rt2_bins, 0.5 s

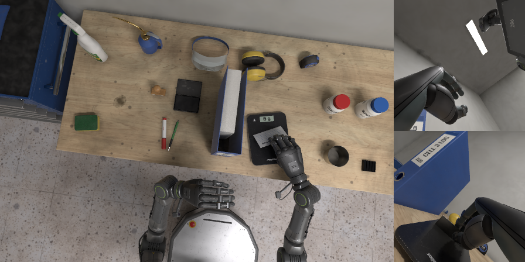R 703 -107 61, 67 30 -68, 54 42 72, 1, tips 18 45 148, 26 65 150, 5 63 148, -14 59 145, -32 62 130. L 463 75 252, 7 -100 0, 3 0 -100, 24, tips 18 -35 148, 25 -76 150, 5 -77 149, -15 -77 145, -33 -79 130. Camera 569 208 1170, 12 0 -99, 13 -99 1

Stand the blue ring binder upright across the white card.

0 117 125 123 128 128 128 209 128 121 128 128 136 128 128 137 129 128 141 128 128 139 128 128 128 128 128 128 128 203 128 128 128 128 128 128 128 128 128 128 128 128 128 128 128
